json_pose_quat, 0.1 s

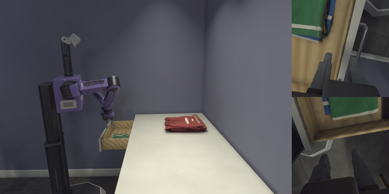R 325 0 875, 1 0 -100, 96 -28 1, 39. L 319 238 842, 4 -1 -100, -96 28 -5, 30. Base. Camera 242 -1584 1456, 25 95 -21, 96 -26 -3
{"right": {"position": [0.325, 0.000, 0.875], "rotation": [0.002, 0.801, 0.599, 0.004], "gripper": 0.039}, "left": {"position": [0.319, 0.238, 0.842], "rotation": [0.014, -0.600, 0.800, -0.018], "gripper": 0.030}, "base": [0.000, 0.000, 0.000]}

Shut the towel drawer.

{"right": {"position": [0.325, -0.043, 0.890], "rotation": [0.000, 0.801, 0.599, -0.002]}, "left": {"position": [0.289, 0.253, 0.830], "rotation": [0.018, -0.600, 0.800, -0.026]}}
